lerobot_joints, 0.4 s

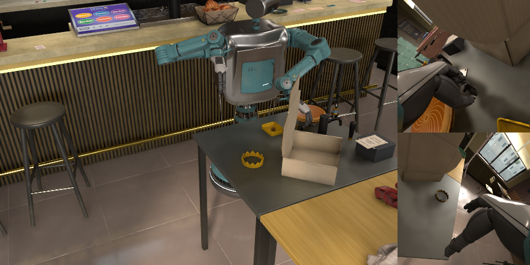R joints 111 78 -72 135 77 -96 67, 426 -330 270, 0 0 -100, 97 -26 0, 96, tips 15 -12 123, 21 106 124, 4 106 125. L joints 107 0 -117 81 71 -87 130, 557 38 55, 0 0 -100, -71 -71 0, 27, tips 15 -25 124, 24 -67 125, 5 -67 125. Torso joints 245. Base. Camera 1997 -938 997, -83 26 -50, 31 95 -3
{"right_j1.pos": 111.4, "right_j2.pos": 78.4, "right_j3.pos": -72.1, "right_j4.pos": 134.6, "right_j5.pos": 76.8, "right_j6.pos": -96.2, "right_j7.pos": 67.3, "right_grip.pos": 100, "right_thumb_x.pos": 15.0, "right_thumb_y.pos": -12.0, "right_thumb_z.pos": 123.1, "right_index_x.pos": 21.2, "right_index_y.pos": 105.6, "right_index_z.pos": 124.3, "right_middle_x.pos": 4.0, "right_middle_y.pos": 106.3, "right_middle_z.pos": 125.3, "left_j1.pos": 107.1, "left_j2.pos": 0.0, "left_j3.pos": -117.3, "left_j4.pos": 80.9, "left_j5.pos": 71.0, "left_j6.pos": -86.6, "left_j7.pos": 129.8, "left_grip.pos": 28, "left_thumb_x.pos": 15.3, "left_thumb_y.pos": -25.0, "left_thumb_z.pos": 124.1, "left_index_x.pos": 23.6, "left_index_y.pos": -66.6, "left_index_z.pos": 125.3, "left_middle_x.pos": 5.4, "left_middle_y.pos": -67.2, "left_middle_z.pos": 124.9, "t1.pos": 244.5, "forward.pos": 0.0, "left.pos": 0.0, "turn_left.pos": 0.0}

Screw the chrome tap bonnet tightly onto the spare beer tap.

{"right_j1.pos": 111.5, "right_j2.pos": 78.4, "right_j3.pos": -72.1, "right_j4.pos": 134.6, "right_j5.pos": 76.8, "right_j6.pos": -96.2, "right_j7.pos": 67.3, "right_grip.pos": 100, "right_thumb_x.pos": 15.0, "right_thumb_y.pos": -12.0, "right_thumb_z.pos": 123.1, "right_index_x.pos": 21.2, "right_index_y.pos": 105.6, "right_index_z.pos": 124.3, "right_middle_x.pos": 4.0, "right_middle_y.pos": 106.3, "right_middle_z.pos": 125.3, "left_j1.pos": 113.6, "left_j2.pos": 1.6, "left_j3.pos": -111.8, "left_j4.pos": 82.0, "left_j5.pos": 77.2, "left_j6.pos": -94.0, "left_j7.pos": 129.2, "left_grip.pos": 12, "left_thumb_x.pos": 16.5, "left_thumb_y.pos": -45.0, "left_thumb_z.pos": 118.2, "left_index_x.pos": 22.0, "left_index_y.pos": -55.2, "left_index_z.pos": 122.2, "left_middle_x.pos": 5.4, "left_middle_y.pos": -56.9, "left_middle_z.pos": 121.0, "t1.pos": 244.5, "forward.pos": 0.0, "left.pos": 0.0, "turn_left.pos": 0.0}
